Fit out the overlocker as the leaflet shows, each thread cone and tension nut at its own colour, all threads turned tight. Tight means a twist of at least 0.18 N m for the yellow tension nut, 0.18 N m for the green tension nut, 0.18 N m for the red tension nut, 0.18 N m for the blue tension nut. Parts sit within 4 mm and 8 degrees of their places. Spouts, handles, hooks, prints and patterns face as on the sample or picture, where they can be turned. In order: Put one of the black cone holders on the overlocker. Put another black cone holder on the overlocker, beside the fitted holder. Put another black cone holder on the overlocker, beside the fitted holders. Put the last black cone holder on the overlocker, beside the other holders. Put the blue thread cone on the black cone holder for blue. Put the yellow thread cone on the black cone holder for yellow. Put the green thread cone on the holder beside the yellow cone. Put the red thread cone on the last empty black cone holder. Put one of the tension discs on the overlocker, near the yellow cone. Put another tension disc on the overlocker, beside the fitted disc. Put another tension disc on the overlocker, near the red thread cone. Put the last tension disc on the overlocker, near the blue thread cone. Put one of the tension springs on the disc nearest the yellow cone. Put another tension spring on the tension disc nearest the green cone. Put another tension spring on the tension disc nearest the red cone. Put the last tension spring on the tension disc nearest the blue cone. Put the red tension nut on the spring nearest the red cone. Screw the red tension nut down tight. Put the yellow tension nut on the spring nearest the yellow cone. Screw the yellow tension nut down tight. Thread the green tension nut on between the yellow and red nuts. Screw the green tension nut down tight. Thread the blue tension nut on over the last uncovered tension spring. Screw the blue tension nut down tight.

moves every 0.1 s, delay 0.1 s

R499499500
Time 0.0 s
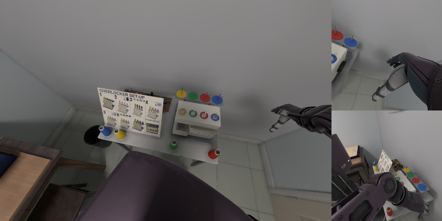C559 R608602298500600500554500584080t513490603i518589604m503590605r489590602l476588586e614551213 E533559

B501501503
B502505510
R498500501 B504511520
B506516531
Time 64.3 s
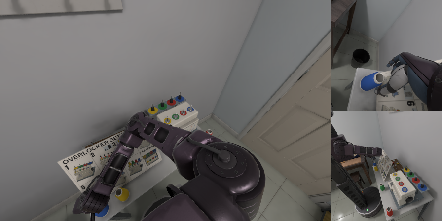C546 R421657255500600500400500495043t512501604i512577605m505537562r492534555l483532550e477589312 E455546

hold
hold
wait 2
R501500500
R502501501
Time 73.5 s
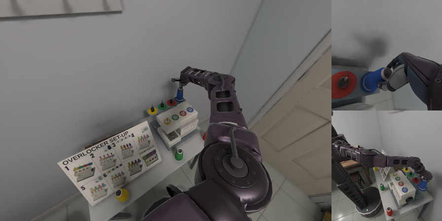C546 R527623419499600501502499600022t512515604i512561605m505538553r491536547l482535543e550561333 E455546

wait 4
R500498498
hold
hold
hold
R500499498500499500500t501506499i501494499
Rt499500500i500499500
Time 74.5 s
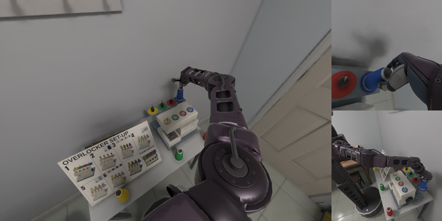C546 R527623419499600500501500600023t512514604i512562605m505538553r491536547l482535543e550561333 E455546

R500499498500498500500t500498500i500502500
R499497498t500496500i500504500
R498490497t500490500i500512500m500499502r500500501l500500501
R497482495t501487500i500515500m500499505r500499504l501498502
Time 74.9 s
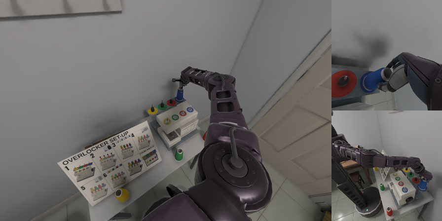C546 R527622419499600500500500600029t512510605i512566606m505538553r491536547l482535543e550561333 E455546

R494476490500497499500t501491500i500511500m500498506r500499503l500498504
R490473485500493500500m500499506r500498505l500499503
R483469477500488500500m500500505r500500503l500500502
R476468469499483500500l500501503
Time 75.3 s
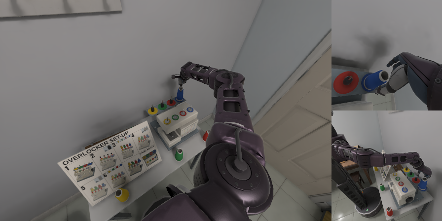C546 R524612414499600500492499600043t513501605i512577606m505536560r491534552l482533547e557557331 E455546

R469471460499480500500r500500502
R466479455499479500500l500500501
R463491452500480500500l501500501
R462502451500480500500r500500501
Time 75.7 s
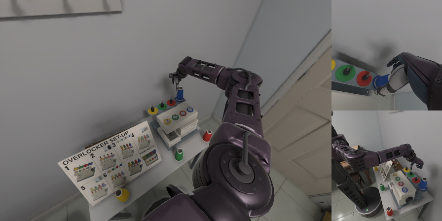C546 R512604399499600500467500594043t513501605i512577606m505536562r492534554l482533549e565555327 E455546

R462510449499481500500r500500501
R463513448499482500500
R464513446499483500500l500499501
R466513446499482500500
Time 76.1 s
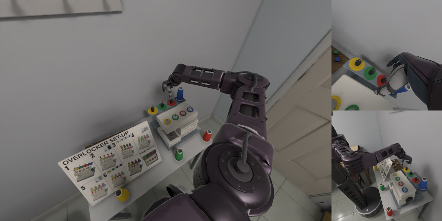C546 R498608380500600500446500584043t513501605i512577606m505536562r492534555l482533549e568556325 E455546

R466512445499482500500
R467511445499481500500
R467510444499481500500
R468510445499481500500
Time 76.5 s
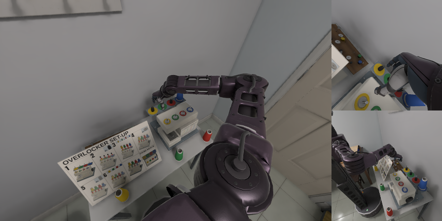C546 R486612360500600500427500569043t513501605i512577606m505536562r492534555l482533550e567557325 E455546

R469510445499481500500
R469511444499481500500
R470512445499481500500e479498513
R470513445500481500500e472495515
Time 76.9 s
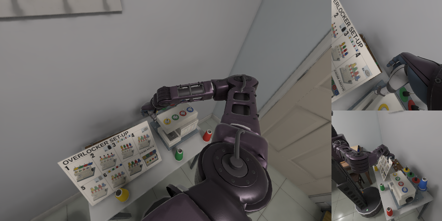C546 R474616339500600499413501549043t513501605i512577606m505536562r492534555l482533550e561559329 E455546

R471515446500481500500
R472518445500481500500
R474522446499481500500
R476524447500482500500
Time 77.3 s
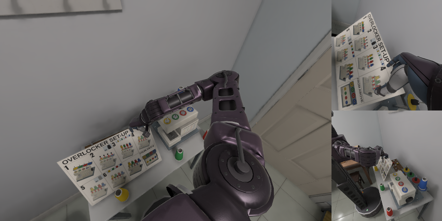C546 R463623317501600500403501522043t513501605i512577606m505536562r492534555l482533550e548559335 E455546

R478528448499482500500
R479531449500483501500e457523505
R480534450500483501500
R481535450500484501500
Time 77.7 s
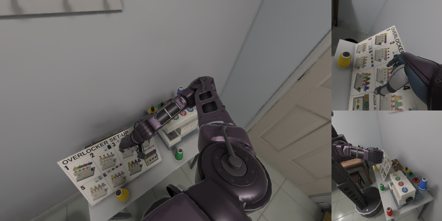C546 R456634300500600500400500503043t513501605i512577606m505536562r492534555l482533550e531568337 E455546

R481535450500484500500
R481535450500484500500
R481535451500484500500
R481534453500485500500e459530483
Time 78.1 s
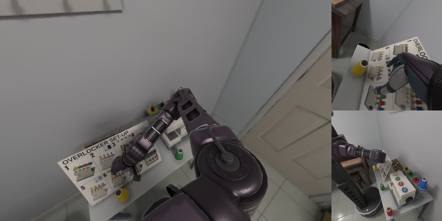C546 R449647281501600500402501482043t513501605i512577606m505536562r492534555l482533550e515581333 E455546

R485529461500489500500e466524484
R489523471500492501500
R494514484500496501500
hold
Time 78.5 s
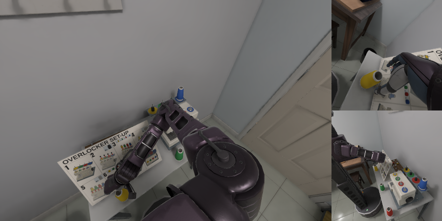C546 R445656270500600500405500470043t513501605i512577606m505536562r492534555l482533550e505589328 E455546

hold
hold
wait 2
R500501500
hold
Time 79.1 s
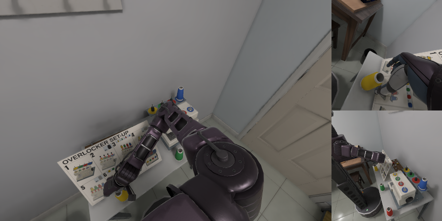C546 R445657270500600500405500470043t513501605i512577606m505536562r492534555l482533550e505589328 E455546

hold
hold
R498508500t500505500i500497500
R497515500
R497521500
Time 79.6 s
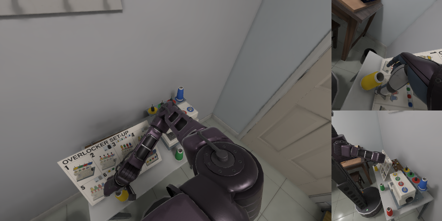C546 R444658270500600500405500470041t513503605i512576606m505536562r492534555l482533550e505590327 E455546

R498521499t500504500i500497500
R499518499i500497500
R499514499500499500500t500503500
R500508499t500503500i500497500
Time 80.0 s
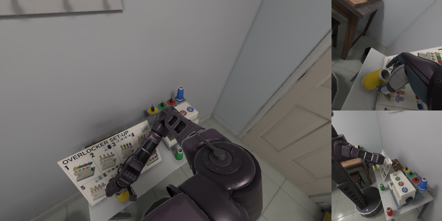C546 R444666270500600500405500470034t513508605i512572606m505536562r492534555l482533550e505594325 E455546

R500504499t500503500i500497500
Rt500504500i500497500
Rt500504500i500497500
Rt500504500i500496500
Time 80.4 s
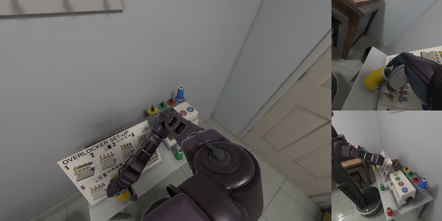C546 R444667270500600500405500469028t513512605i512569606m505536562r492534555l482533550e505595325 E455546

Rt500504500i500495500
Rt500504500i500495500
Rt500504500i500494500
Rt500499500i500498500
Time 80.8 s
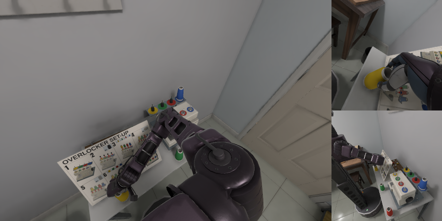C546 R444667270500600500405500469023t513515605i512564606m505536562r492534555l482533550e505595325 E455546

Rt500504499i501494499
Rt500509498i501490498m500500498r500500498l500500498
R500494501500501500500t501513498i501487498m500500497l501500498
R500484504500503500500r500500498
R501470512500506500500t501513498i501487498m500500497r500500498l501501498e505480512
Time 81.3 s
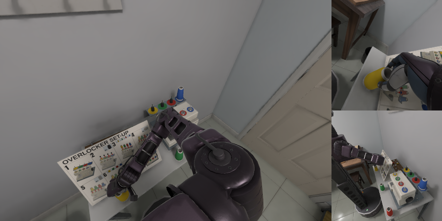C546 R444666271500600500405500470021t512515604i512562606m505537560r492534554l482533549e506594325 E455546

R503459520500510499500m500500497r500500498
R505451528500513499500i502487497r500500498l500500498
R506449531500515499500
R506449533501515500500m500500497r500500498l500500498
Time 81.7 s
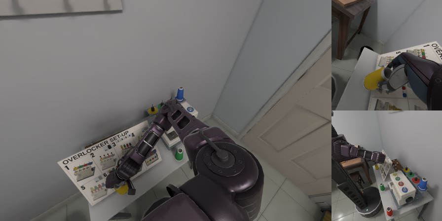C546 R445651279501600499401500483021t512515604i512562606m505537557r492534552l482533546e511583332 E455546

R505450533501515500500e520464514
R504450533500514499500
R504450533500514499500m500501498r500501498l500501498
R504450534500513499500
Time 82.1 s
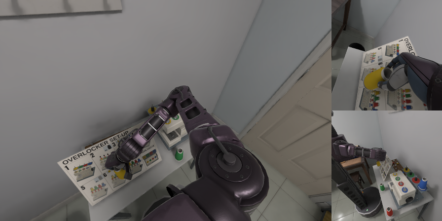C546 R447630293501600499400501505021t512515604i513562605m505537554r492534550l482534545e519569337 E455546

R505451535500513499500
R505451536500513499500
R505453537500513499500r500501499l500501499
R506455539500513499500
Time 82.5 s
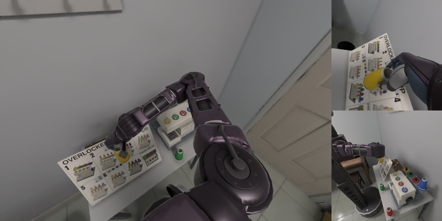C546 R449614305502600499402502520022t512515604i513562605m505538553r492535548l482534543e528557338 E455546

R508457542501513499500e526472497
R510462544501512499500
R513467548500513499500
R516475550500513500500
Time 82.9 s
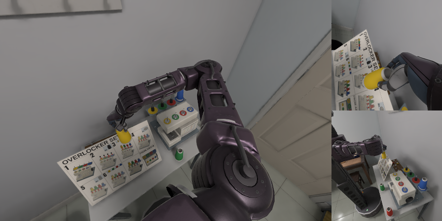C546 R452598322502600499407503535022t512515604i513562605m505538553r492536547l482535543e538548337 E455546

R519482553501514500500
R520490554501513501500
R522496555501513501500
R523501555501512501500e520504494
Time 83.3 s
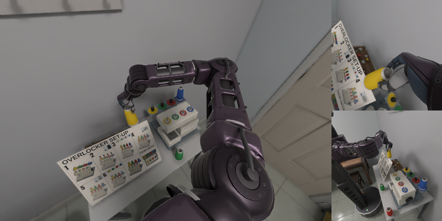C546 R459592342502600498414502551022t512515604i513562605m505538553r492536547l482535543e547549334 E455546

R523503555502512501500e515502495
R522505555502512500500
R521507555501513500500
R519513553501513500500
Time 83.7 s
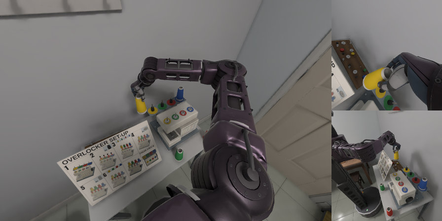C546 R468593364501600499423501564022t512515604i513562605m505538553r492536547l482535543e551550333 E455546

R518518551501513500500
R516522544501512500500
R512521534501509500500
R507516520501506500500t502513498i501488498
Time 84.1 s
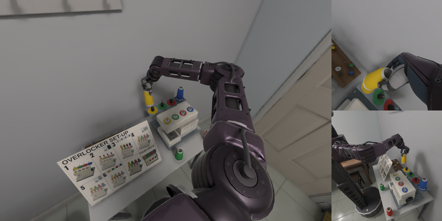C546 R475600382500600499435501576022t512515604i513562605m505538553r492536547l482535543e550553334 E455546

R503508508
R500502501
hold
hold
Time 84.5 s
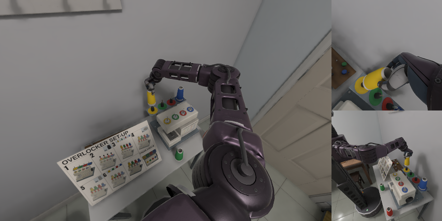C546 R476604387500600500438500578022t513516605i512562606m505538553r492536547l482535543e549554334 E455546

hold
hold
hold
R499498497
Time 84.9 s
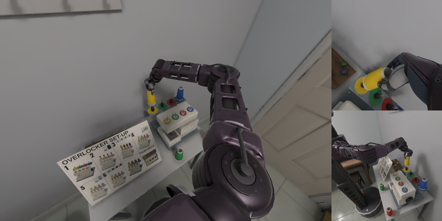C546 R476604387500600500438500578021t513516605i512562606m505538553r492536547l482535543e549554334 E455546

hold
hold
hold
R502502499
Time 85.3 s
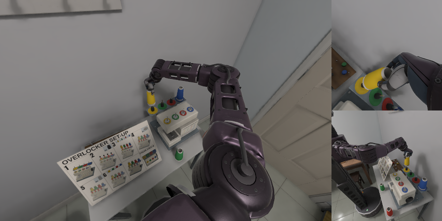C546 R476603386500600500437500578021t513516605i512562606m505538553r492536547l482535543e549554334 E455546

R503506499
R502510499
R501512499
R500516498
